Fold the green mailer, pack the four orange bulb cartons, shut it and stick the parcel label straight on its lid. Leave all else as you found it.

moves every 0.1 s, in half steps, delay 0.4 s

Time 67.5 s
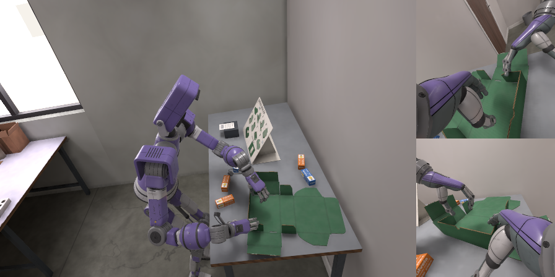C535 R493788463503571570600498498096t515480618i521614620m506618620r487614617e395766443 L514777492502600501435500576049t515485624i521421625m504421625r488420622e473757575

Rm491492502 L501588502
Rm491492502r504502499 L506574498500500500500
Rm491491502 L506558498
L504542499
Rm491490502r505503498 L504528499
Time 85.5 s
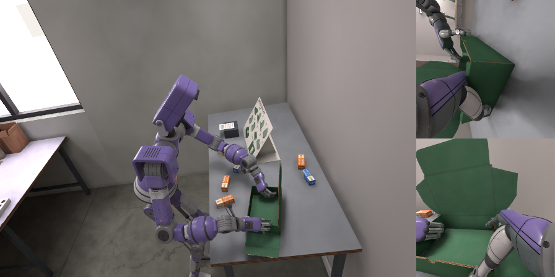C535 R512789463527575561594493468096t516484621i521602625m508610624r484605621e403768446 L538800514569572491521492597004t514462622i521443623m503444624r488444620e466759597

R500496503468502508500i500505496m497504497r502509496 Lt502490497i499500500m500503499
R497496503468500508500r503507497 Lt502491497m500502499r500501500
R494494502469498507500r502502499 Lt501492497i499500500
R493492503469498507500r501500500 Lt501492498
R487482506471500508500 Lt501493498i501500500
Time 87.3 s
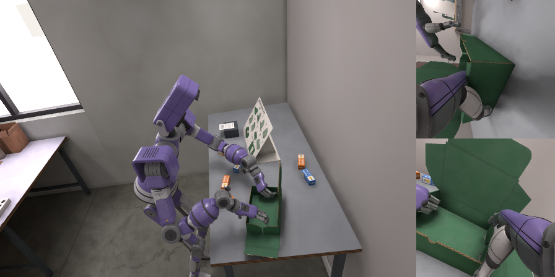C535 R507784464515598512596489473096t515479618i521615619m504616620r488617616e409768447 L538800514570571491521491597006t515463623i521441624m504443625r487443621e465759598

Lt503472487i499512495m501509495r501504499
L500518503t503469485i499514495m501511495r501504498
L500522503500502497500t503469484
L500526503r500504498
L500532503500504497500t505469484i500513494
L501536504r500503499
L501538504
L499540506
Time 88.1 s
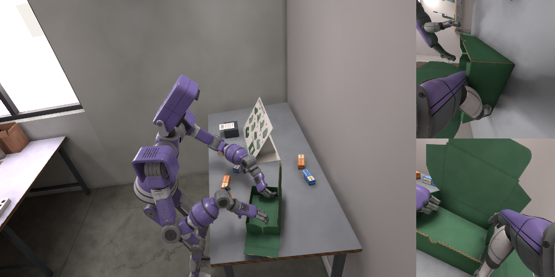C535 R507784464515598512596489473096t515479618i521615619m504616620r488617616e409768447 L538800514570571491522491597003t515462623i520443624m504444625r488444621e466759598

hold
R504502499
hold
hold
L501542504t504473487i499510496m500508496
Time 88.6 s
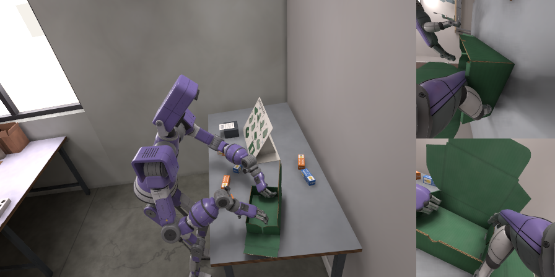C535 R506784464515598512596489473096t515479618i521615619m504616620r488617616e409768447 L538800514570571490522491597003t515462623i521444623m504444625r488445621e466759598

L501544504t503476489i499508497m500507497
L499546506t503478490i499507497r500502499
L499546506t503479492i499506498
Lt503480492i500505498m501506497r500501500
Lt504481493m501505498
Lt504481493
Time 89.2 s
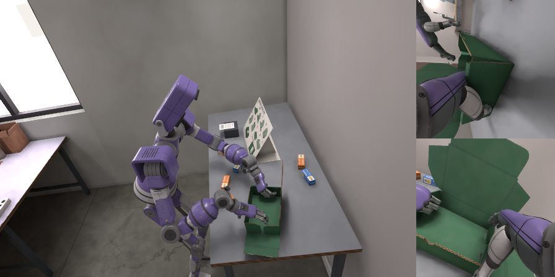C535 R506784464515598512596489473096t515479618i521615619m504616620r488617616e409768447 L538801514569571491522491597004t514463623i521444623m504444625r487445621e466759598

Lt504482493i500504499
L499544506
L499544506499504496500t503482494
L499546506
hold
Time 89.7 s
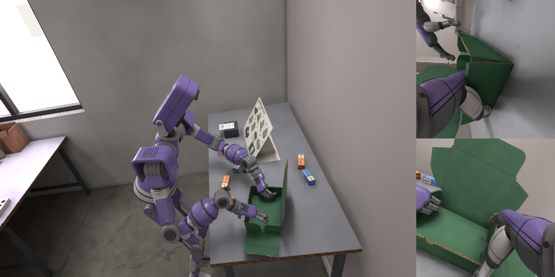C535 R506784464515598512596489473096t515479618i521615619m504616620r488617616e409768447 L538801514569572491522491597004t514463623i521444623m504444625r487445621e466759598

L499548506
Lr500501500
hold
hold
R502484499t500503502i500498502m500496503r500495503 L501534507498504494500t503488496i500502499m500503499
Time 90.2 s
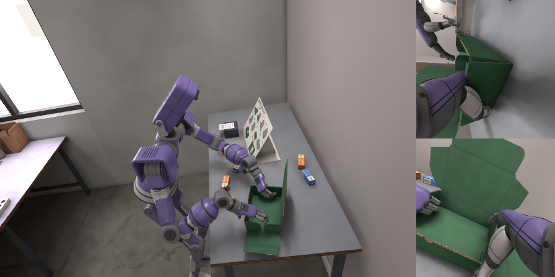C535 R506784464515598512596489473096t515479618i521615619m504616620r488617616e409768447 L538801514569572490523492597005t513464624i521444623m504445624r487445621e466759598

R497468497t500509505i500492505m500490506r500489506 L500522510495504494500t501497499i500501500m500501500
R495462475498492501500t500511505i500489506m500487505r500487505 L502508512492504494500t500501500i500499500m500499500r500499500
R494470451500484503500t500513505i500487505m500487503r500487503 L502494512492502496500t500502500i500499500m500499500r500498500
R494482433500480503500t500512502i500488502m500488500r500489501 L501470507t500502500i500499500m500498500r500497500
R495494427501478502500t500509501i500491501m500488500r500488500 L500444500t499502500i500498500m500497500r500497500
R495502424501478504500t500506500i500490500m500488500r500489500 L493428495498494504500t500507500i500492501m500491500r500492500
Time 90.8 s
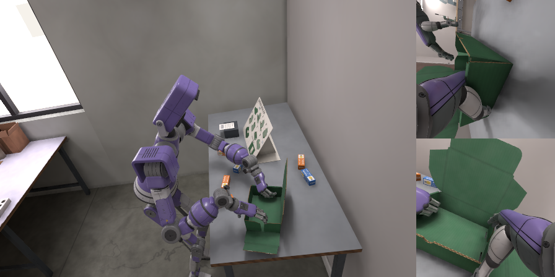C535 R506780463515598512596489473096t515483621i521610622m504610624r488610620e410767444 L538801515568572488524494597006t513464624i521442624m504444625r487445621e466758600

R495504424501478504500t500508500i500488500m500488500r500489500 L487428493499484514500t501512500i500485501m500486500r500484500
R497502423500478503500t500511500i500488500m500488500r500488500 L481442490499476524500t502516500i500481501m500485500r500480500
R495502421501478502500t500511500i500489500m500495500r499495500 L479460486500474528500m500487500
R495504424501478502500t500510500i500495500m500495500r499495500 L477472485498472530500i500494500r500493500
R496506426501478502500t500499500i500499500m500499500r500497500 L480474485498472530500
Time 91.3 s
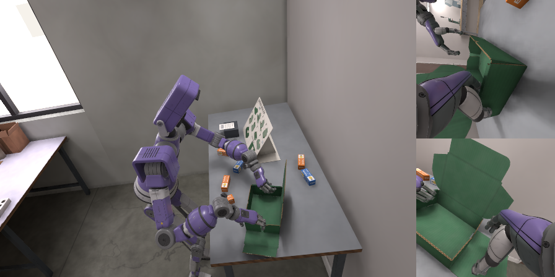C535 R504777446509599514599492491077t515499625i521592625m504590625r488590622e406758430 L538789515567573487521497598019t513471624i521436624m504437625r487438621e468756602

R500514428501482502500t501503500i500497500m500496500 L482482481498472530500
R504524432502490499500t500501500i500498500m500498500 L484492477497472528500
R509538436503496497500t500504500m500499500 L485502469494470528500
R511546444503500495500i500498500m500499500 L488508463493470526500
R514556463503500495500t500507500i500496500m500498500 L490514462493472526500
